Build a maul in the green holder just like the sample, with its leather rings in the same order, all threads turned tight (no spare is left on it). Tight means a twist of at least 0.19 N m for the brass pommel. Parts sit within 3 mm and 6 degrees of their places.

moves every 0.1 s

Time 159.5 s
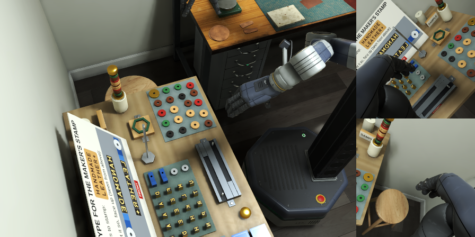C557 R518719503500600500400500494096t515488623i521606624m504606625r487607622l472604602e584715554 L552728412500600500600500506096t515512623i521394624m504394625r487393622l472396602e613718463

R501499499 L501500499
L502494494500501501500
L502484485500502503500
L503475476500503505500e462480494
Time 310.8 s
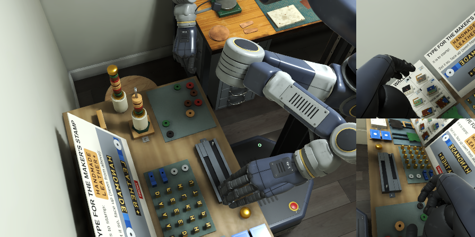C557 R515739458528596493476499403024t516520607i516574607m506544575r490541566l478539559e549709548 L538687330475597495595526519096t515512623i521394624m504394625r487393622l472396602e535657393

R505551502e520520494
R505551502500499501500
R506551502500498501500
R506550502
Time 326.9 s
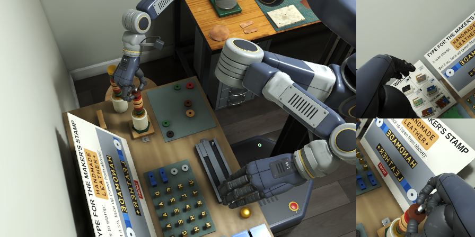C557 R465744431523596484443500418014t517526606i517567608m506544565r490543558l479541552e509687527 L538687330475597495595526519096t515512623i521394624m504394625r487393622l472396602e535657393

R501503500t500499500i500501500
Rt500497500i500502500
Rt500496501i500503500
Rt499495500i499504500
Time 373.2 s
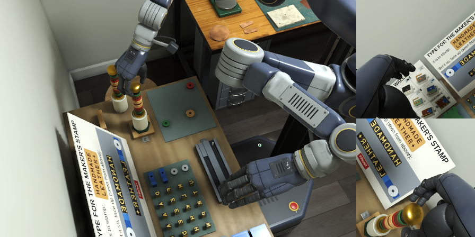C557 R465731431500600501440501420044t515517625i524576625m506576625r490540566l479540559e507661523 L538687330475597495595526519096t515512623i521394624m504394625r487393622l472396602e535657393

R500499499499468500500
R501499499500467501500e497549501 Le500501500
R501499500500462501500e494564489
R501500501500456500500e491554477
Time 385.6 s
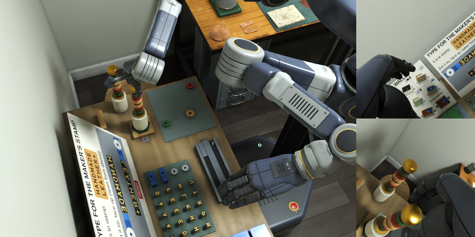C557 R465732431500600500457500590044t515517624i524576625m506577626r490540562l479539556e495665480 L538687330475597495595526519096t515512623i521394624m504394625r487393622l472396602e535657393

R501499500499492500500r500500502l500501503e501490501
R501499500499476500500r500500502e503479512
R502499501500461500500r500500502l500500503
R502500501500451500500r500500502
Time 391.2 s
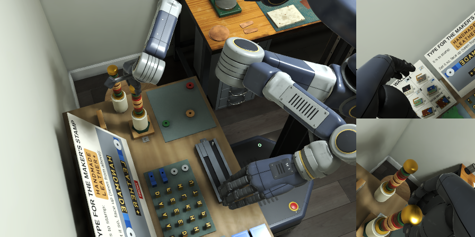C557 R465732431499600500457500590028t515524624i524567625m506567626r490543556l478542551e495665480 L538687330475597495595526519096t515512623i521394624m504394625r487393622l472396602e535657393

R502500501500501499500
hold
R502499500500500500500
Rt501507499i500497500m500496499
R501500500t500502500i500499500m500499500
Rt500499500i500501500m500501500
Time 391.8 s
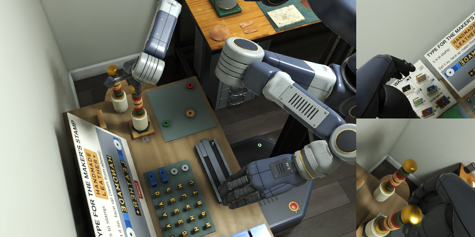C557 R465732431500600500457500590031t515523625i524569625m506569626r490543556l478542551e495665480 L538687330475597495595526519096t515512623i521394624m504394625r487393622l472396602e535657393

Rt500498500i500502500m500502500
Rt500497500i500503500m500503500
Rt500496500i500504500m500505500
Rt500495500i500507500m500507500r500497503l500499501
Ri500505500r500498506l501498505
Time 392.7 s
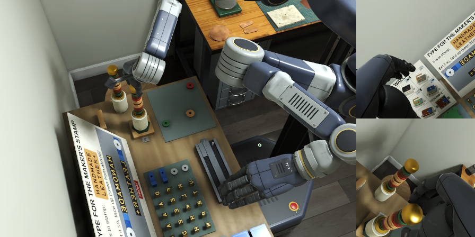C557 R465732431500600500452500588044t515517625i524576626m506577625r490540562l478539557e495664480 L538687330475597495595526519096t515512623i521394624m504394625r487393622l472396602e535657393

R501498501500467500500r500500502l500501503e504478519
R502499501500455500500r500500502l501500502
R501499501499447500500r500500502
R501499501499444500500r500500502
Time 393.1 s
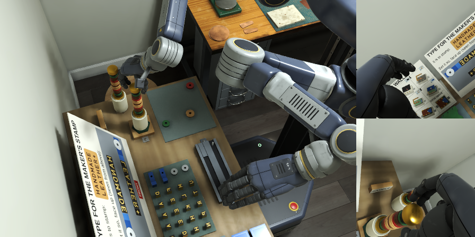C557 R465732431500600500406500535044t515517625i524576626m507577625r490540565l479539560e497657493 L538687330475597495595526519096t515512623i521394624m504394625r487393622l472396602e535657393

R501499501499445500500e513495551
R502499500499447500500
R502499500500450500500
R501499500499456501500
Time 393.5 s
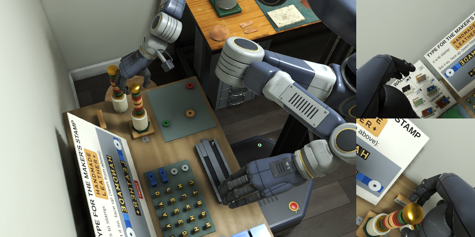C557 R465732431500600501409501459044t515517625i524576626m507577625r490540566l479539560e503656514 L538687330475597495595526519096t515512623i521394624m504394625r487393622l472396602e535657393

R500499500499463500500
R500499500499467500500
R500499500499467500500
R500499500499467500500
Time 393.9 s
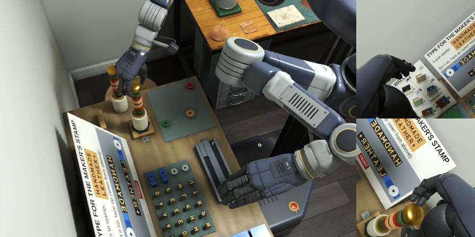C557 R465732431500600501440501420044t515517625i524576626m507577625r490540566l479539560e507661523 L538687330475597495595526519096t515512623i521394624m504394625r487393622l472396602e535657393

R500499499499468500500
R501499500500467500500e498551501
R501499500500462501500e495559491
R502500500500456500500
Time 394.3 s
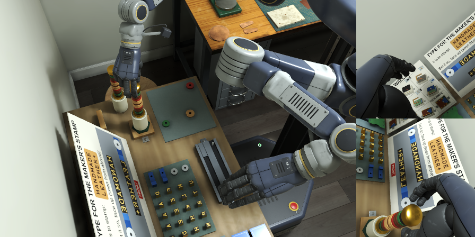C557 R465732431500600500490500400044t515517625i524576626m507577625r490540566l479539560e506681524 L538687330475597495595526519096t515512623i521394624m504394625r487393622l472396602e535657393

R502500500500451500500
R501499500500447501500
R501500499500449501500e479495452
R502499499501456500500
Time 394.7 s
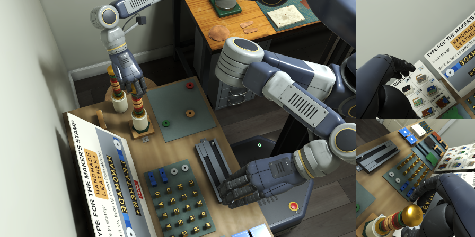C557 R465732431500600499561499420044t515517625i524576626m507577625r490540566l479539560e499686508 L538687330475597495595526519096t515512623i521394624m504394625r487393622l472396602e535657393

R501498500501470501500t500506500i500494500m500495500
R501499500500486501500
Ri500494500
R502499501501500500500t500505500i500494500m500495500
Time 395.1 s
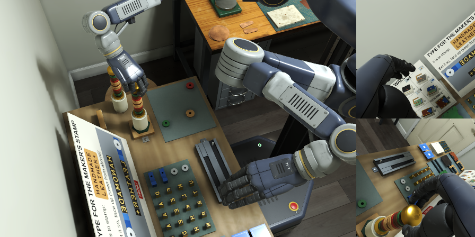C557 R465732431500600499575499434034t515522625i524570626m507572625r490540566l479539560e497684499 L538687330475597495595526519096t515512623i521394624m504394625r487393622l472396602e535657393

Rt500499500i500494500
Ri500494500m500496501
Ri499500499m500495500
Rm500495500
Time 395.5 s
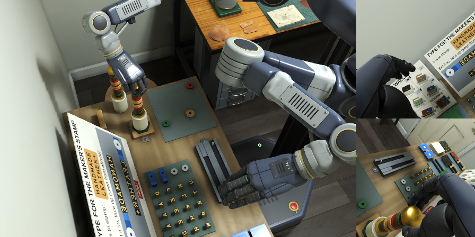C557 R465732431500600500575500434031t514520625i524566625m507567626r490540566l479539560e496684499 L538687330475597495595526519096t515512623i521394624m504394625r487393622l472396602e535657393

Rt501502500i499498500m500499500
Rt501509499i500494500m500498499l500500499
Rt501513498i500492499m499496498r500500497l500500497
Rt501511498i499494498l501500497
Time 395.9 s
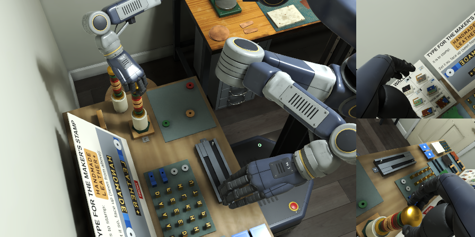C557 R465732431500600500575500434029t515522625i524565626m506566625r490540564l479539558e496684499 L538687330475597495595526519096t515512623i521394624m504394625r487393622l472396602e535657393

R501500500500508500500t501511498i499494498m500495498r500500497
R501500500500522500500i499494498r500500497l501501497e506504521
R501500501500535501500i499493498m500495498
R501500501500544501500t502512497m499494498r500500497l500500498e516505541
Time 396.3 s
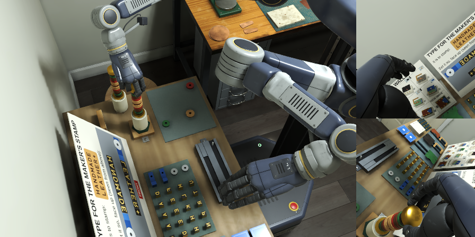C557 R465732431500600501544501410028t514522625i524565625m506566625r490540561l479540555e499685508 L538687330475597495595526519096t515512623i521394624m504394625r487393622l472396602e535657393

R501500501500548500500t502514497i498492498r500500497l500500498
R501500501500549500500t502515497m500493498l500500498e517492535
R501500500499546500500r500501497l500501498
R502500500499541500500
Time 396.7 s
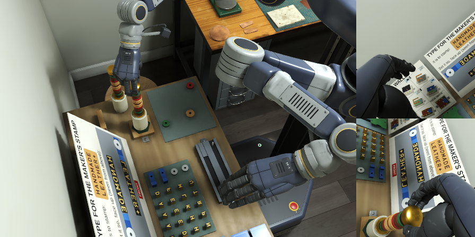C557 R465732431500600500476500403028t514522624i524565625m506566625r491541557l479540552e506683523 L538687330475597495595526519096t515512623i521394624m504394625r487393622l472396602e535657393

R502500500500538500500i499491498l500501499e504475509
R501500500501538500500t503515497r499501499l500501499e500477502 Le499503501
R501500500500538501500
R502500500500538500500
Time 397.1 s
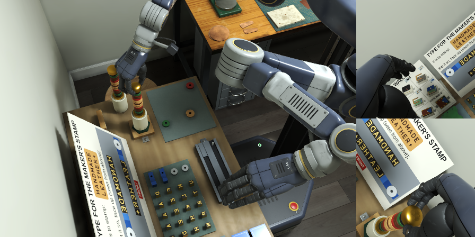C557 R465732431500600500428500431028t514522624i524565626m507566625r490542556l478541551e507674526 L538687330475597495595526519096t515512623i521394624m504394625r487393622l472396602e535657393

R502500500501540500500r500502499l500501499
R501500500501543500500
R501500500500546500500e482497465
R501500499500549500500
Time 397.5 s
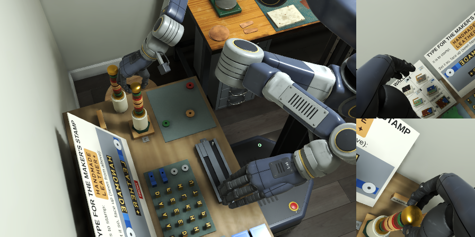C557 R465732431500600499401499489028t514522624i524565626m507566625r490543556l478542550e501672515 L538687330475597495595526519096t515512623i521394624m504394625r487393622l472396602e535658393

R501500499501551500500e481502450
R502500500501551499500
R503500500501551499500e489504449 Le500499501
R503501500501551499500e493489448
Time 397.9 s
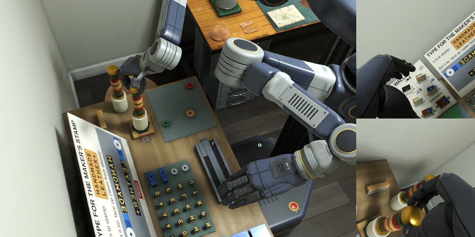C557 R464732431499600499421500561028t514522624i524565626m507566625r490543556l478542550e495673495 L538687330475597495595526519096t515512623i521394624m504394625r487393622l472396602e535657393

R503500500501545499500e497478454
R503500500501537499500e501477464
R502500500500524499500e502484477
R502499500500510499500
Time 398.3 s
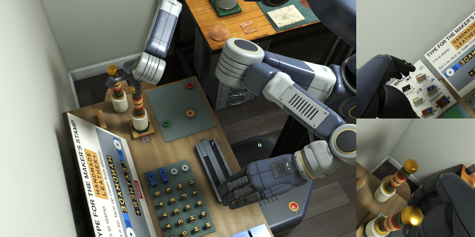C557 R465732431500600500457500590028t514522624i524565626m507566625r490543556l478542550e495664480 L538687330475597495595526519096t515512623i521394624m504394625r487393622l472396602e535657393

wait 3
Rt503513497m500494498
Rt501506499i499496499m500497499
Rt500499500i500501500m500501500
Rt500498500i500502500m500502500
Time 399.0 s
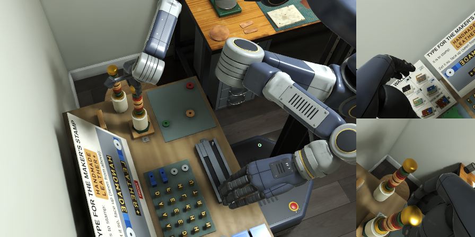C557 R465732431500600500457500590029t515521625i524565626m507567625r490543556l478542550e495664479 L538687330475597495595526519096t515512623i521394624m504394625r487393622l472396602e535657393

Rt500497500i500503500m500503500
R501500500t500496500i500504500m500504500
Rt500494500i500511500m500509500r500499502l500499501
Rt500498500i499511499m500507500r500498506l501498505
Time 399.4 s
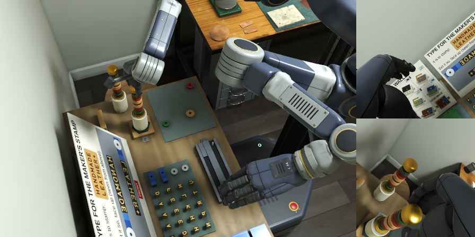C557 R465732431500600500457500590040t515517625i525572626m507572626r490543556l478542551e495664479 L538687330475597495595526519096t515512623i521394624m504394625r487393622l472396602e535657393

Ri499507499r500498504l500498504
Ri499500500r500497504l501499506
Ri500498500r500498504
R501499501500489501500l501499504
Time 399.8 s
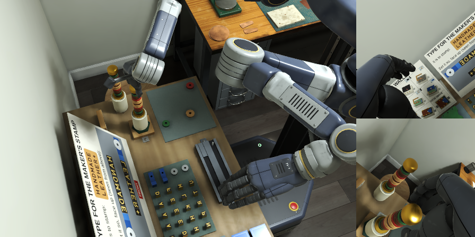C557 R465732431500600500457500590045t515517625i524577626m507577626r490540562l479540557e495664479 L538687330475597495595526519096t515512623i521394624m504394625r487393622l472396602e535657393

R501499500500473500500l500500502
R501499501499458500500r500500502l500500501e503487530
R501499501499449500500
R502499501500445500500r500501501e509487546
